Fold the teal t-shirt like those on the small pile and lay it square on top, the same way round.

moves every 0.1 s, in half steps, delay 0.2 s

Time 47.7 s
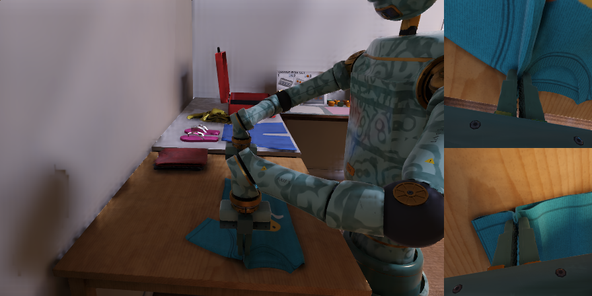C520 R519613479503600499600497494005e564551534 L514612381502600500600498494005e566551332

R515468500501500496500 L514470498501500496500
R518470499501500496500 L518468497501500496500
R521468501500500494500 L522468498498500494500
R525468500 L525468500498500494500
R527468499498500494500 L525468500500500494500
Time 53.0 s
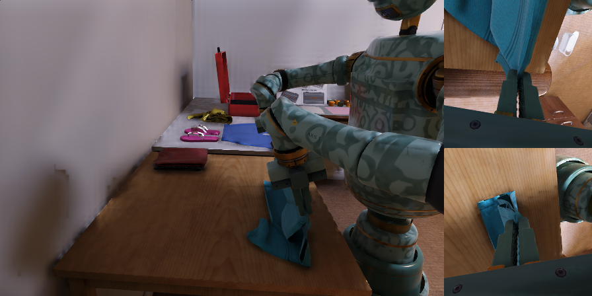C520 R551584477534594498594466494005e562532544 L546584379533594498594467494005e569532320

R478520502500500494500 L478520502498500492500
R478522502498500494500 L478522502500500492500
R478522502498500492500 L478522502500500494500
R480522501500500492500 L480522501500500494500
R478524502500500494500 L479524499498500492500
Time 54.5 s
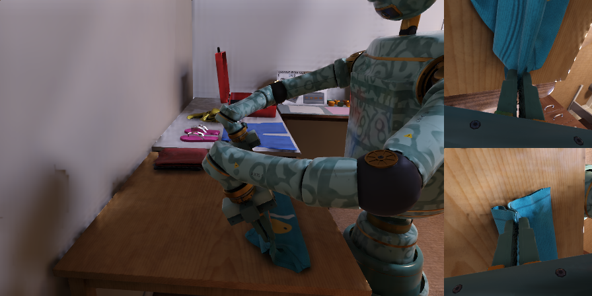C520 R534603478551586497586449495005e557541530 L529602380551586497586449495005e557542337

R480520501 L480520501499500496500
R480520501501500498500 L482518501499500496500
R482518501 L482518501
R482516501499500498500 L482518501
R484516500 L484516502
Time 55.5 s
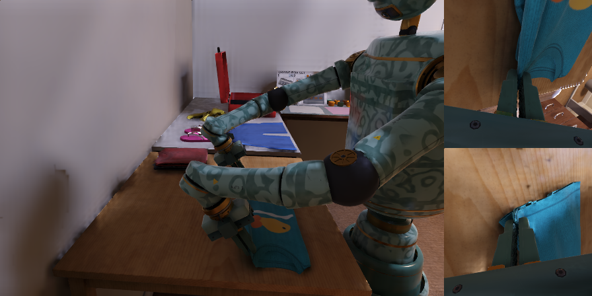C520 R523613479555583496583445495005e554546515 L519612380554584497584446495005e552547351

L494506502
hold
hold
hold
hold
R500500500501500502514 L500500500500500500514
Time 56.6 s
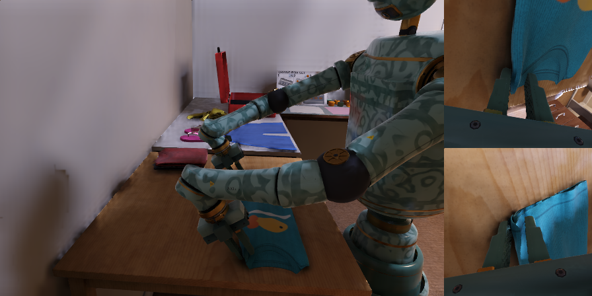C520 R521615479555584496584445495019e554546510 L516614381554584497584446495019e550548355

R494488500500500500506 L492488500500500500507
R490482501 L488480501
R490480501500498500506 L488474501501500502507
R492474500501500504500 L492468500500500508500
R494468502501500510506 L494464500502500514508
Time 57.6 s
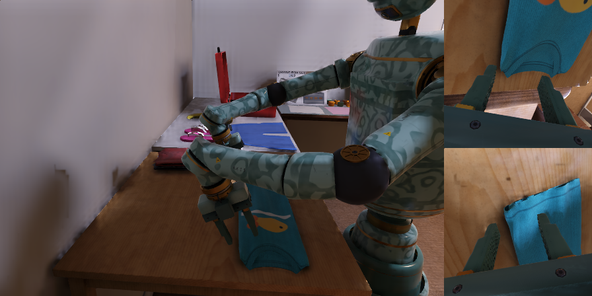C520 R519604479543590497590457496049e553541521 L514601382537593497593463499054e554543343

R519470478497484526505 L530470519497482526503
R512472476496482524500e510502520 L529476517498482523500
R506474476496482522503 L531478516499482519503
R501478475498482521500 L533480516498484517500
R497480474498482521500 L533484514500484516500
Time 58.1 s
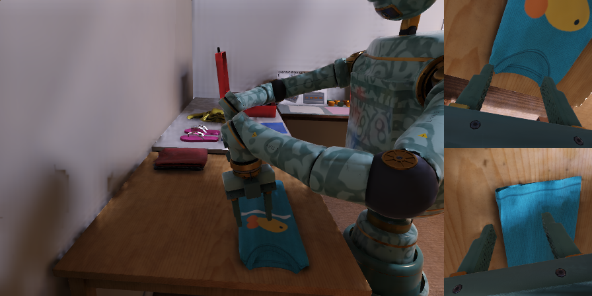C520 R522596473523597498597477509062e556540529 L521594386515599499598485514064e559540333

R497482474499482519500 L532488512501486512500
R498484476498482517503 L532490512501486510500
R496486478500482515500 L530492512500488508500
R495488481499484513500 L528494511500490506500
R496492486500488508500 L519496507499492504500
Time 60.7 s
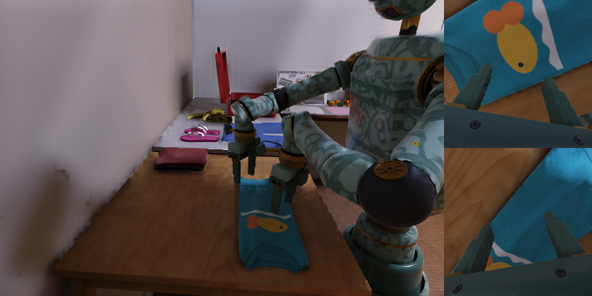C520 R520598448505600498564498577065e554547511 L541598408490599504564503577064e560545335

R500512469498472501500 L516512529504472505500
R498512469498472501500 L516512529504472505500
R498512471499474498500 L516512529503472503500
R499512473499474498500 L516512527503474503500
R499510473498476501500 L515512525503476503500
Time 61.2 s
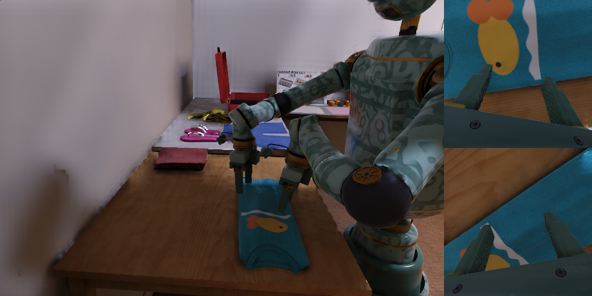C520 R519602439507600498541499591065e554549502 L545602415485599503541503591064e558550342

R500510475498478501500 L515510523503478503500
R498510478500478500500 L513510524503480503500
R499508480499480498500 L512508522503480503500
R501508479498482499500 L511508518503482503500
R500506484498484501500 L511508516503484503500
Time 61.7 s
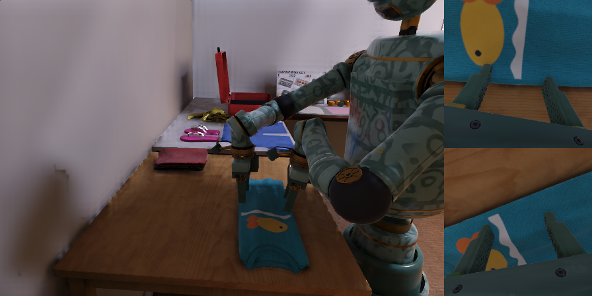C520 R519606433508600499520499598065e555550493 L549605422482598502520501598064e557554349

R500506485498486501500 L510506514501486502500
R499504490500490500500 L507504511501490502500
hold
hold
hold
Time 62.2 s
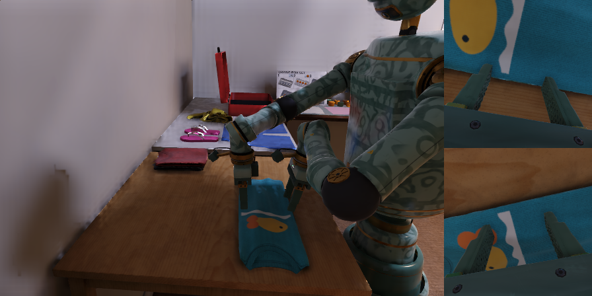C520 R518608428510600499507500600065e556550487 L551607426479598501506500600064e556556354

R502504499 L501504502
R502512499 L501510502
R502518499 L502516499
R502520501 L502520499
R504522501 L500522500
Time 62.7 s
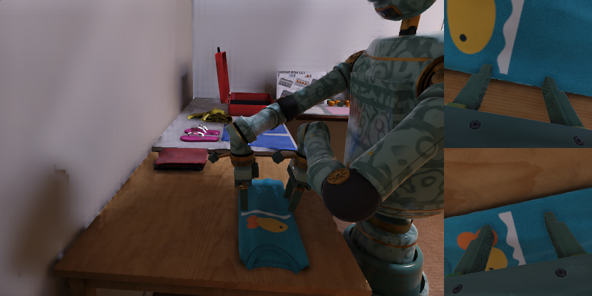C520 R518609428509600499506500600065e556550487 L551608426479598501506500600064e556557354

R504522499 L500522500
R502522499 L502522499
R502520499 L502520499
R502516499 L500516500
R502514499 L500512500
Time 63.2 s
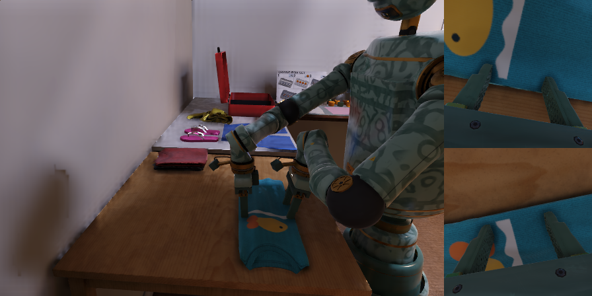C520 R519615428509600499506500600065e558552486 L551614426479598501506500600064e559560354

R502508499 L502508499
hold
hold
hold
hold
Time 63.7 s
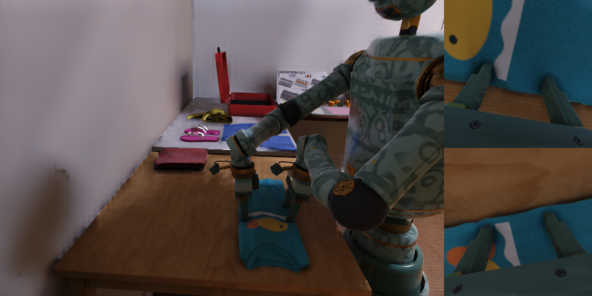C520 R519618428509600499506500600065e558553485 L551616426479598501506500600064e560561354

hold
hold
L502504499
R500504500500500500493 L502504499500500500494
L502504499
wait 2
R501504502500500500494 L502504499499500498494
hold
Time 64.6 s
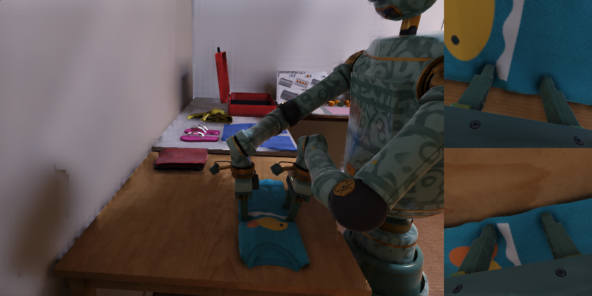C520 R519618428509600499506500600058e558553485 L551617426478598502506500600058e560562354

L500504500
R501504502500500500493 L500504500500500500493
hold
R500504500500500500494 L499504498500500500494
hold
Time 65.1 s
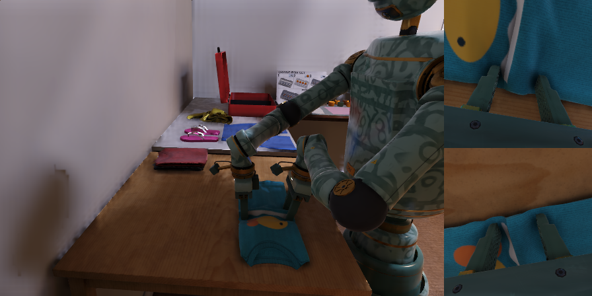C520 R519618428509600499506500600046e558553485 L551617426479598502506500600046e560562354

hold
R501504502500500500494 L500504500500500500494
hold
hold
R501504502500500500493 L502504499500500500493
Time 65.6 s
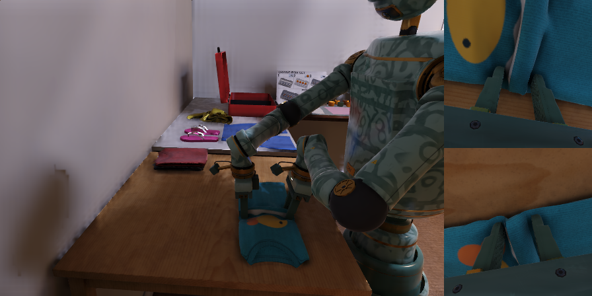C520 R519618428509600499506500600035e558553485 L551617426479598502506500600035e560562354

hold
hold
R502504501500500500494 L499504498499500498494
hold
R500504500 L500504500
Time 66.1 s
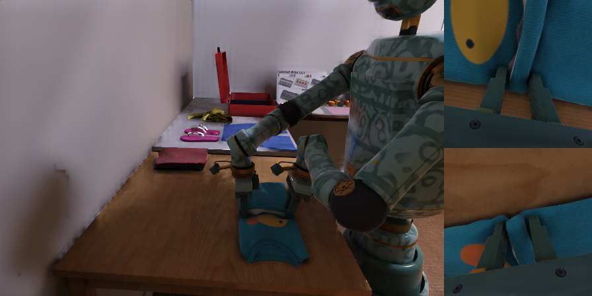C520 R519618428509600499506500600023e558554485 L551617426479598502506500600023e560562354

hold
R501504502499500498494 L500504500500500500493
hold
hold
hold
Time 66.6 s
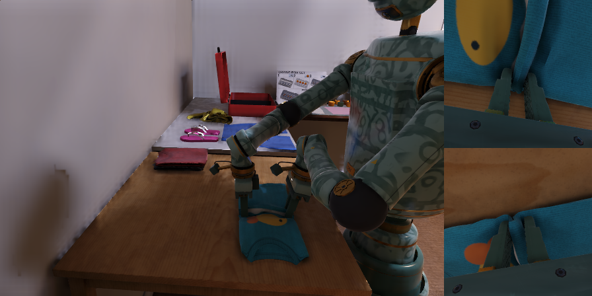C520 R519618428509600499506501600017e558554485 L551617426479598502506500600017e560562354

R500504500500500500493 L500504500500500500493
hold
hold
hold
R501504502502500499495 L499504498500500500496
hold
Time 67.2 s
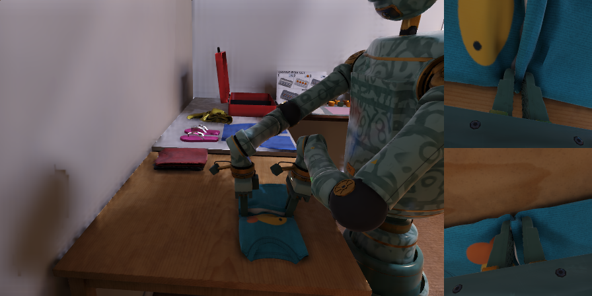C520 R519618428509600499506501600012e558553485 L551617426479598502506500600011e560562354

hold
hold
R501504502500502500495
R500504500500502500495
R500504500500500500500
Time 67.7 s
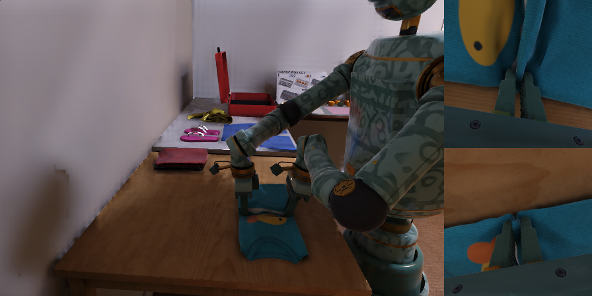C520 R519618428510600499506500600007e558553485 L551617426479598502506499600008e560562354

hold
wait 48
R501494502 L499496498
R501484502 L499486498
R500478500 L500478500
R500472500 L502474499
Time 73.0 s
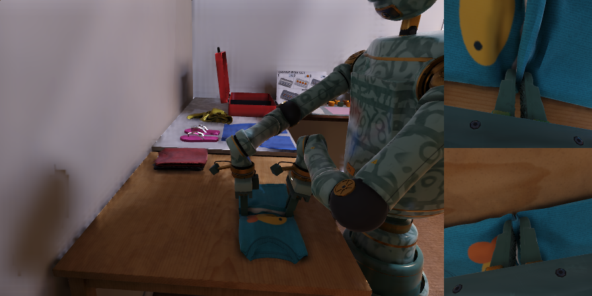C520 R519617428509600499506500600007e558553485 L551616426479598502506500600007e560561354

R500470500 L500470500
R501470502 L500470500
R500468500 L501468502
R501466502 L500466500
R500466500 L500466500
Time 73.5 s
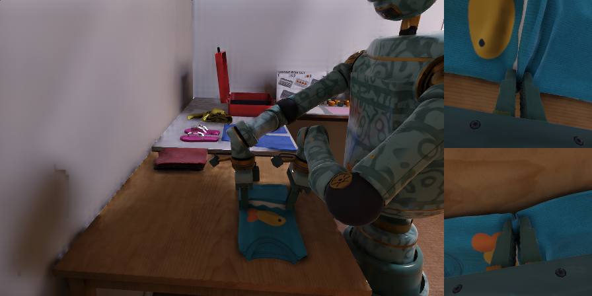C520 R519610428509600499506500600007e557551487 L551610426479598502506500600007e557558354

R500464500 L500464500e486484504
R500462500 L500462500e485480506
R500462500 L500462500e485476504
R500460500 L498460501
R501460502 L501460502
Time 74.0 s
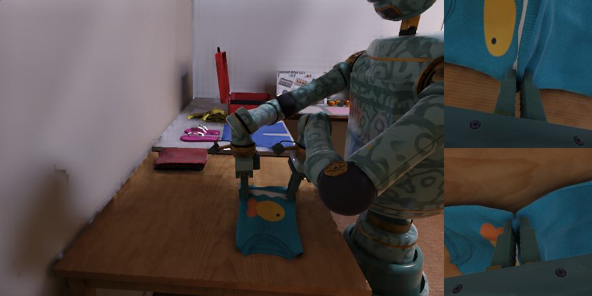C520 R519601428509600499506500600007e554547489 L551600426479598502506500600007e553553354

R498460501 L500460500
R498458501 L498458501
R500458500 L498458501
R499458502 L498458501
R499456502 L498458501
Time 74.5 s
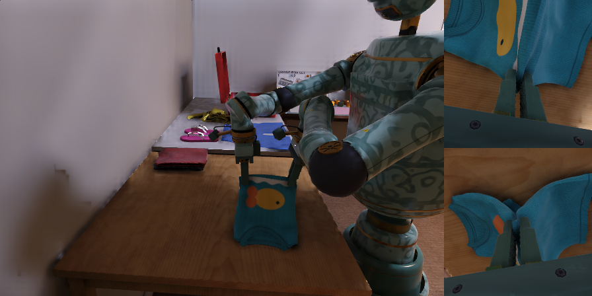C520 R518590428509600499506500600007e552542490 L551589426479598502506500600007e548544355

R499456502 L498456501e487466506
R499456502500502500500 L499456502500502500500
R499458502 L499458502
R497460503 L498458501
R497460503500502500500 L496460501500502500500
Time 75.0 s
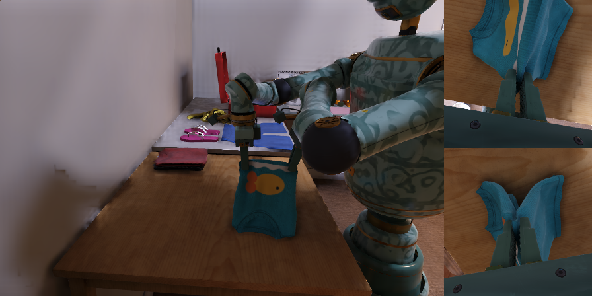C520 R518579429509600499507500600007e549534491 L550578426479598502507500600007e544534356

R497460505 L496460501
R497460505500502500500 L497460503498502501500e493468506
R497464505502502499500 L497464503498502501500
R497466505502504499500 L497466503500504500500
R496466507500506500500 L496466501500506500500
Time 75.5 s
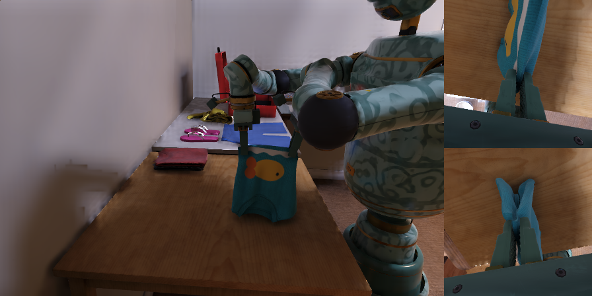C520 R517568430509600499508501600007e547527492 L549567427479598502508500600007e542524357

R495466512498508501500 L494466502498508501500
R496470516496512501500 L495470504496512499500
R497472519494514502500 L495472504494514500500
R497474519494516500500 L494472502494516502500
R497474519494516500500 L492474500494516502500
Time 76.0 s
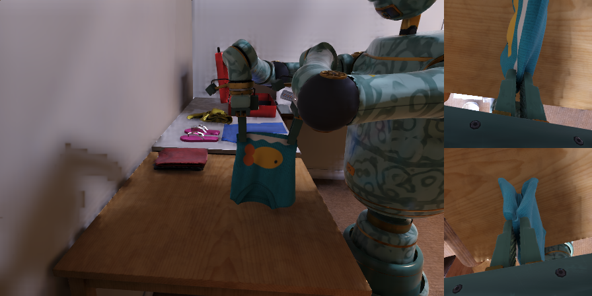C520 R515559432509600497515502599007e546520495 L547559427479598502515502599007e541517358

R497476519496516501500 L492476500494516502500e498492507
R498478517496514501500 L494480502496514501500e498498507
R499486511498510501500 L496488501e499498504
Le501496502
hold
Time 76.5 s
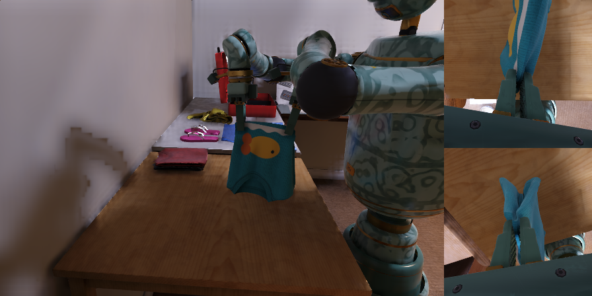C520 R514553437507599491528506596007e546517502 L546552428478598500529507596007e541513359

hold
R502500499
hold
L502498499500502500500
hold
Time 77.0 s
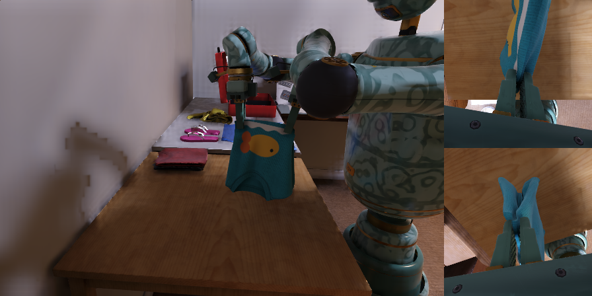C520 R514553438507599491530507595007e546517503 L545552428478598500529507595007e541512359

hold
hold
hold
hold
hold
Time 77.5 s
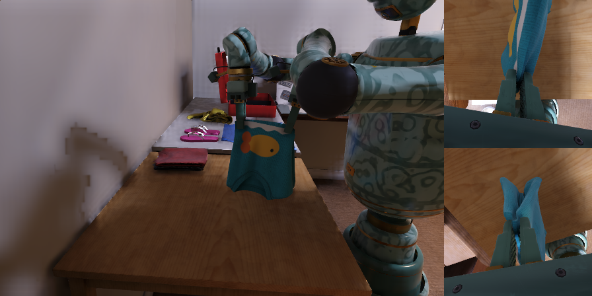C520 R514553438507599491530507595007e546517503 L545552428478598500530507595007e541513359

hold
hold
hold
hold
R495496514496508501500 L494498508497506503500
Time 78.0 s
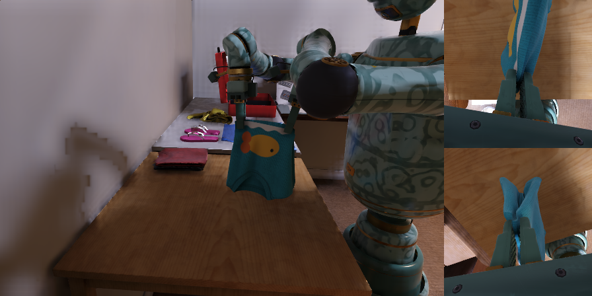C520 R514553438507599491530507595007e546517503 L545552428478598500530507595007e541513359

R491494527492514502500e503516534 L485496514493512504500
R488494539490518503500 L481494520491518505500
R485494543491520505500 L477492523491520505500
R485492543489522505500 L475492523489522505500
R484492548489522505500 L473492524489524505500
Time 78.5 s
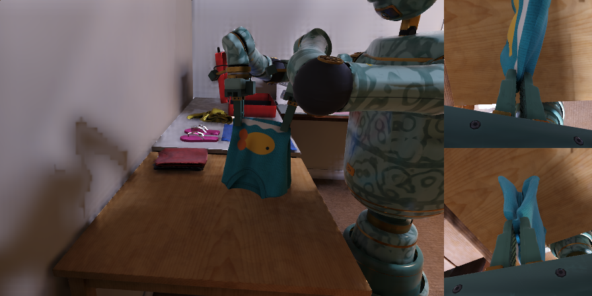C520 R512552442504599486538511592007e546519509 L542551430476597498537511592007e540512363

R483494552487524506500 L470494527488524508500e496486532
R483494550488524508500 L470494529488524508500
R484494550490524509500 L469492529488524509500
R484494550490524509500 L469494529490524509500
R484496550490522509500 L469496529490522509500e498496530
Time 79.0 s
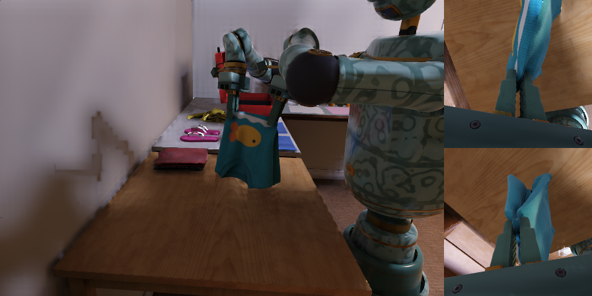C520 R508550455495597476555523580007e550523524 L535549437470595493555523580007e539510371

R484496548490522509500 L469496529491522511500e499494527
R487496543490520509500 L472494528492520510500e499504527
R488496539492518508500 L476496525494518508500e500506523
R489498534493516506500 L477498523494516508500e500504523
R491496527495514505500 L478496518494514508500e500502516
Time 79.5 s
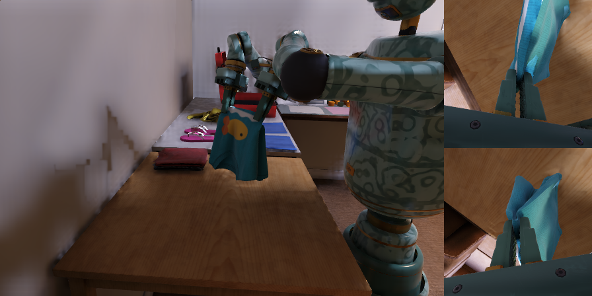C520 R503549468481593469568535565007e556527536 L526548445461592491567535565007e538510379

R496498516 L489498511497508505500e501502510
R500498506499502502500
hold
hold
hold
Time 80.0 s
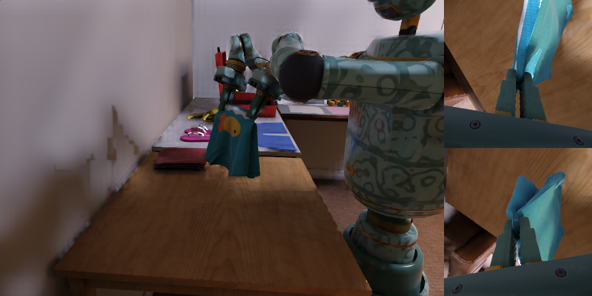C520 R501549474474591468572540557007e559529541 L522548449456589491571541557007e538510383

hold
R501498498
L502498499
hold
R502498499
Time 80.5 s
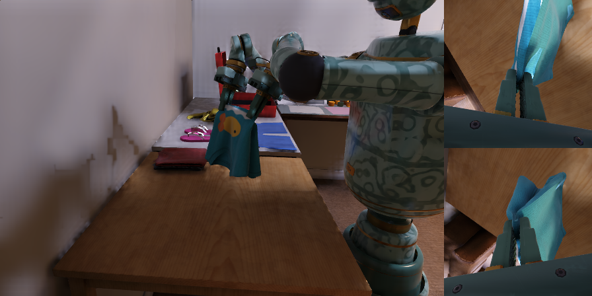C520 R501549474474591468572540557007e559529541 L522548449456589491571541557007e538510383

hold
hold
hold
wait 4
B500499499
B503496494
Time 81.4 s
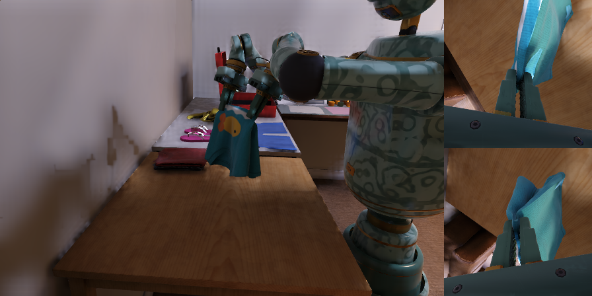C520 R501549474474591468572540557007e559529541 L522548449456589491571541557007e538510383

L502498501 B508491486
B513484477
B516478469
B518475465
B519474463
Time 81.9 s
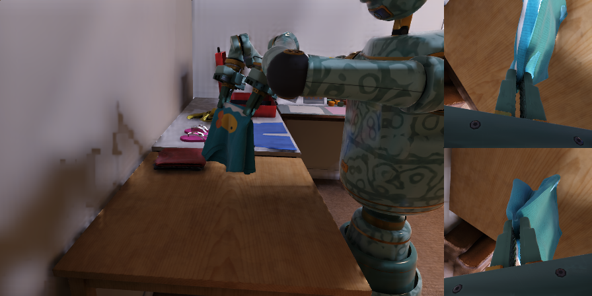C520 R500549486473591469574540553007e560529548 L519548459455589494574541554007e533510391

B519476464
B517478468
B513483475
B508489484
B504495493
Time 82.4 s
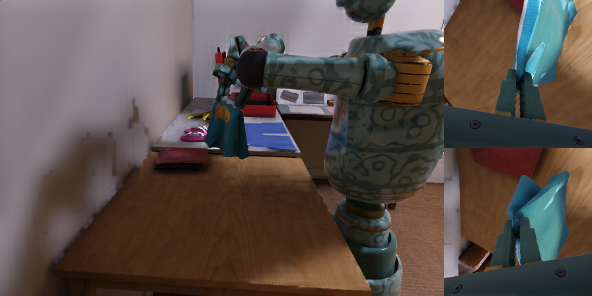C520 R498549517469591473580540543007e567529571 L514548489455589499580541544007e520510419

hold
hold
hold
hold
hold
